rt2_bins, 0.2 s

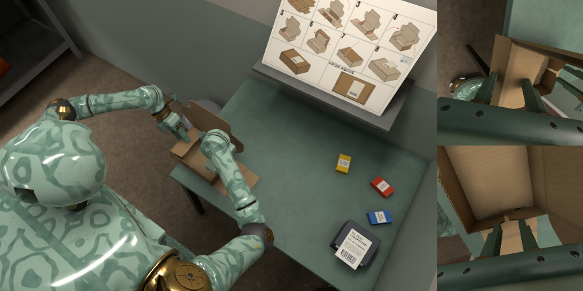R 496 -53 691, 11 0 -99, 99 -5 11, 30. L 505 145 692, -2 -54 -84, -4 -84 54, 46. Base. Camera 195 -342 1669, 33 32 -89, 58 -81 -8

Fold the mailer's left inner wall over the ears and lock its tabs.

0 128 128 128 128 128 128 180 127 125 124 173 126 128 147 128 128 128
